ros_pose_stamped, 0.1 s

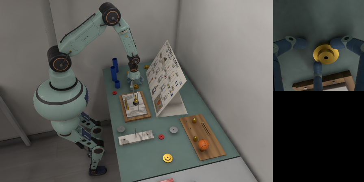R 414 104 5, -3 5 -100, 56 -82 -6, 51, tips 0 -33 138, 30 15 135, -30 15 135. Base. Camera 213 -1072 1010, 14 74 -66, 97 -22 -4
pose: {position: {x: 0.4139, y: 0.1039, z: 0.0052}, orientation: {x: -0.955, y: -0.295, z: 0.009, w: 0.028}}
gripper: {position: 0.0510}
thumb: {thumb_x: 0.0000, thumb_y: -0.0334, thumb_z: 0.1382}
index: {index_x: 0.0299, index_y: 0.0152, index_z: 0.1352}
middle: {middle_x: -0.0300, middle_y: 0.0151, middle_z: 0.1354}
base: {forward: 0.0000, left: 0.0000, turn_left: 0.000}

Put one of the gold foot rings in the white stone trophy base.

pose: {position: {x: 0.4139, y: 0.1039, z: 0.0131}, orientation: {x: -0.955, y: -0.295, z: 0.008, w: 0.029}}
gripper: {position: 0.0360}
thumb: {thumb_x: 0.0000, thumb_y: -0.0336, thumb_z: 0.1382}
index: {index_x: 0.0248, index_y: 0.0148, index_z: 0.1342}
middle: {middle_x: -0.0244, middle_y: 0.0146, middle_z: 0.1341}
